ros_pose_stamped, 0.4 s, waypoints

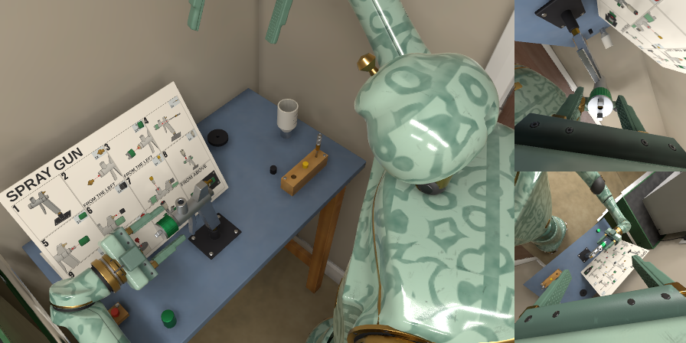R 391 -107 554, 16 41 -90, 72 57 39, 110. L 501 16 169, -42 -91 0, 70 -32 64, 60. Base. Camera 188 394 905, 20 -59 -78, -95 -32 0
right_pose: {position: {x: 0.3907, y: -0.1069, z: 0.5536}, orientation: {x: -0.403, y: -0.886, z: -0.226, w: 0.012}}
right_gripper: {position: 0.1100}
left_pose: {position: {x: 0.5008, y: 0.0163, z: 0.1691}, orientation: {x: 0.691, y: 0.157, z: -0.430, w: 0.560}}
left_gripper: {position: 0.0596}
base: {forward: 0.0000, left: 0.0000, turn_left: 0.000}

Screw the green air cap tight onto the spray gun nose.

right_pose: {position: {x: 0.3904, y: -0.1069, z: 0.5537}, orientation: {x: -0.403, y: -0.886, z: -0.226, w: 0.012}}
left_pose: {position: {x: 0.5002, y: 0.0157, z: 0.1699}, orientation: {x: 0.648, y: 0.286, z: -0.529, w: 0.467}}
base: {forward: 0.0000, left: -0.0001, turn_left: 0.000}
